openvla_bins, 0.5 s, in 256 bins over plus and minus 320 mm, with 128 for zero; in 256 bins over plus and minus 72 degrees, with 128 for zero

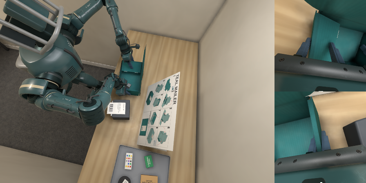R -59 9 915, 46 40 79, -10 91 -40, 9. L -39 -207 963, 29 55 79, -13 84 -53, 53. Base. Camera 1655, 4 -40 -92

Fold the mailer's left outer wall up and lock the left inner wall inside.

128 128 128 128 128 128 15 129 131 134 140 142 117 110 128 128 128
